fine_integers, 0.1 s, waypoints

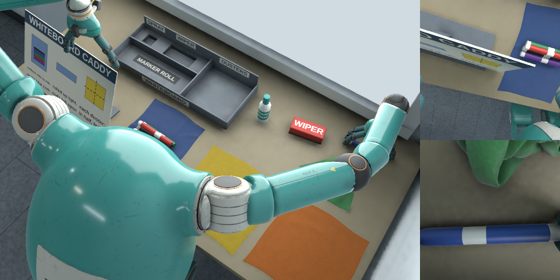R 598 -524 15, 4 0 -100, 0 100 0, 126, tips 0 -76 145, 12 73 146, -12 72 146. L 339 283 310, -1 0 -100, 2 -100 0, 126, tips 0 75 146, 12 -74 147, -12 -74 147. Base. Camera -318 -353 1264, 49 20 -85, 42 -91 3
59803,-52420,1510,11,31012,12,12610,0,-7620,14495,1152,7254,14640,-1151,7226,14637,33861,28329,31048,-31384,-327,141,12610,0,7472,14596,1152,-7376,14650,-1152,-7407,14674,0,0,0

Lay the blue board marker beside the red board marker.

59730,-52510,1472,108,30914,-29,11593,0,-6993,14701,1152,6752,14736,-1151,6722,14737,33903,28279,31016,-31375,-344,37,12610,0,7469,14597,1151,-7383,14644,-1152,-7334,14662,0,10,-1
